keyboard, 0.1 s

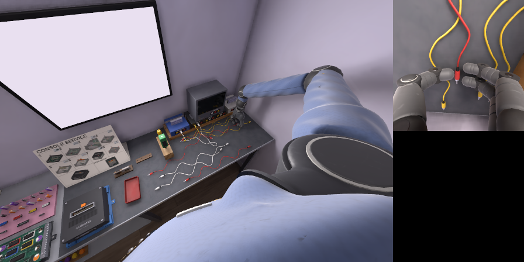R 366 914 798, 10 99 4, -50 1 87, 16, tips 0 -20 158, 15 18 160, -15 18 160. Base. Head -29 52. Camera 925, 0 79 62, 100 0 0

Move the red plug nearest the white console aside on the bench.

> f2
